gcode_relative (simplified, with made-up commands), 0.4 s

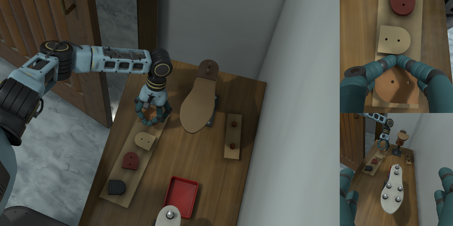R 493 -76 411, -14 92 -36, 93 25 26, 112, tips 19 -66 131, 19 66 131, -19 66 131, -19 -66 131. L 288 522 70, 3 -42 -91, -100 -6 0, 0, tips 19 7 130, 19 -7 131, -19 -39 131, -19 39 131. Base. Camera 602 -181 1706, -14 41 -90, 92 39 3

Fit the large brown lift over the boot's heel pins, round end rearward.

T2 G91 G1 X4.3 Y3.9 Z54.0 A-1.8 B-0.1 C14.2 S0.0
